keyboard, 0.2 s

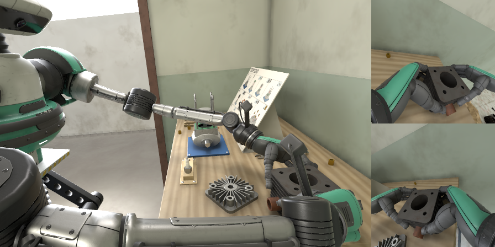R 222 297 358, 0 57 82, 100 0 1, 96, tips 14 -6 124, 20 105 122, 4 104 125, -13 102 121, -28 101 104. L 225 298 423, 0 57 -82, -100 0 0, 96, tips 15 12 123, 20 -106 124, 4 -99 125, -13 -96 122, -28 -97 106. Base. Camera 347, -3 30 95, 100 9 0

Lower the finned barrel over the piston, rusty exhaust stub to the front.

R> r4 x15 L> d1 r5 x12
